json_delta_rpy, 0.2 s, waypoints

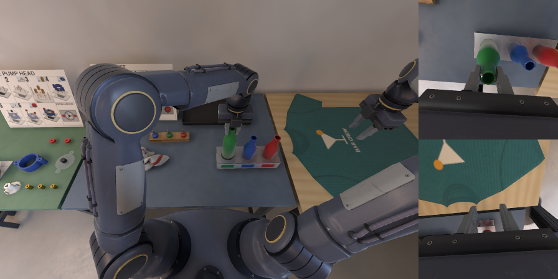R 402 -530 272, 0 0 -100, -100 0 0, 42. L 425 -88 240, 0 0 -100, 1 -100 0, 27. Base. Head 0 55. Camera 45 -2 733, 57 0 -82, 0 -100 0

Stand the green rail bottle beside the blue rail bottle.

{"right": {"position": {"x": -0.1, "y": 0.8, "z": 0.3}, "rotation": {"roll": -0.2, "pitch": -0.1, "yaw": -0.2}}, "left": {"position": {"x": -2.0, "y": 1.0, "z": -26.7}, "rotation": {"roll": 0.1, "pitch": -0.2, "yaw": -0.1}, "grip": 0.00}, "base": {"forward": 0.7, "left": 0.3, "turn_left": 0.0}, "head": {"pan": 0.1, "tilt": -0.1}}
